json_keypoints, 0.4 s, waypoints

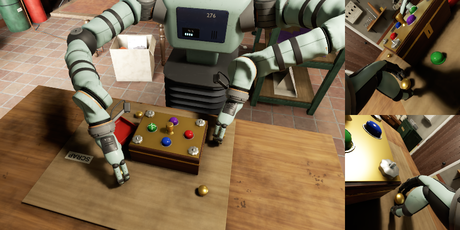R 668 -109 28, 0 0 -100, 79 62 0, 42, tips 12 12 104, 20 67 105, 5 67 105. L 473 137 28, 0 0 -100, -98 20 0, 34, tips 13 -16 104, 20 -63 105, 5 -63 105. Base. Camera 946 119 558, -68 -20 -70, -26 97 -2
{"right": {"points": [667.5, -109.3, 148.2, 643.5, -128.2, 28.2, 692.1, -90.0, 28.3], "thumb": [12.1, 12.3, 104.5], "index": [20.4, 66.6, 105.2], "middle": [5.2, 66.8, 105.1]}, "left": {"points": [472.7, 136.2, 147.9, 447.0, 142.0, 27.8, 499.7, 131.2, 28.0], "thumb": [12.9, -16.4, 104.0], "index": [19.9, -63.1, 104.9], "middle": [4.9, -62.5, 104.7]}, "base": [0.0, 0.0, 0.000]}

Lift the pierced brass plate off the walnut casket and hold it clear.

{"right": {"points": [665.9, -109.8, 160.1, 641.6, -128.9, 40.0, 690.6, -90.4, 40.2], "thumb": [12.2, 11.8, 104.5], "index": [20.4, 66.7, 105.2], "middle": [5.2, 66.7, 105.1]}, "left": {"points": [473.3, 136.3, 168.2, 447.3, 142.3, 48.1, 500.2, 130.9, 48.3], "thumb": [13.1, -16.3, 104.1], "index": [19.8, -63.2, 104.9], "middle": [4.9, -62.2, 104.7]}, "base": [0.1, 0.0, 0.000]}
